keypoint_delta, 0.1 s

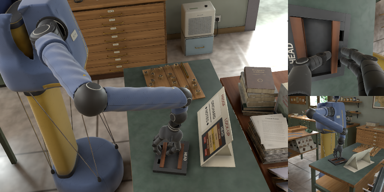R 9 1254 1061, -28 96 5, -94 -28 18, 26, tips 0 -25 176, 15 23 178, -15 24 178. Camera 1289, -5 64 77, 100 7 0

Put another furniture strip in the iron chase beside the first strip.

R500495500504501499496498501t500499500i500500500m500500500
